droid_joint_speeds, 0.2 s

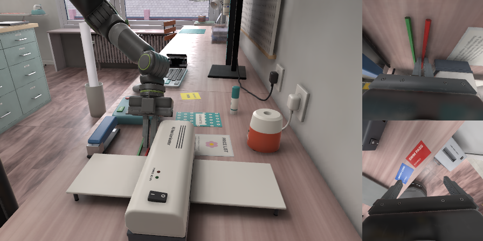R joints 44 9 54 10 -97 5, 640 -234 850, 0 0 -100, 0 -100 0, 110. L joints -27 41 100 66 -52 122, 294 399 752, 35 -35 -87, 71 71 0, 6. Torso joints 779. Camera 784 108 1094, -70 57 -44, 63 77 0

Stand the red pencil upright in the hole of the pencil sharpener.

[0.00, 0.00, 0.00, 0.00, 0.00, 0.00, 0.00, -0.02, 0.27, 0.57, -0.44, -0.41, 0.85, 1.00, 0.000]
